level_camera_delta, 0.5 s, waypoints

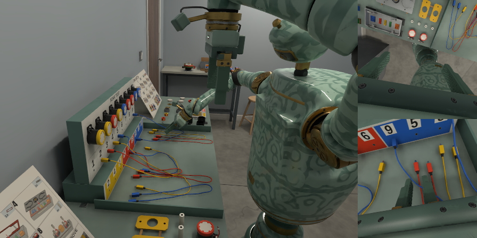R -44 554 1189, -71 71 4, 5 0 100, 21. L 83 129 491, 0 100 0, 0 0 100, 110. Base. Camera 620, 1 38 93, 100 -4 0

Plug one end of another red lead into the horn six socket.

R438549502500501500500 L500500500 B500500500
